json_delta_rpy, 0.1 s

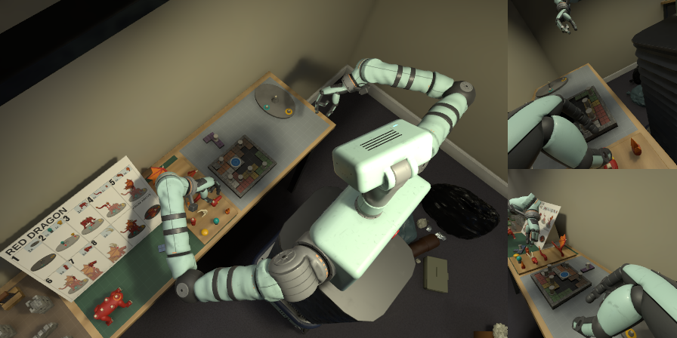R 342 -282 222, -26 56 -79, 91 42 0, 13, tips 13 21 105, 13 58 106, 5 37 62. L 412 179 123, -36 -5 -93, -9 100 -2, 13, tips 13 -21 104, 13 -57 105, 6 -36 62. Base. Camera 88 426 1265, 24 -33 -91, -72 -69 6

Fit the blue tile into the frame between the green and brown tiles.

{"right": {"position": {"x": -0.1, "y": 0.4, "z": 0.1}}, "left": {"position": {"x": 0.5, "y": 26.5, "z": 0.0}, "rotation": {"roll": 0.3, "pitch": -1.6, "yaw": -1.0}}}
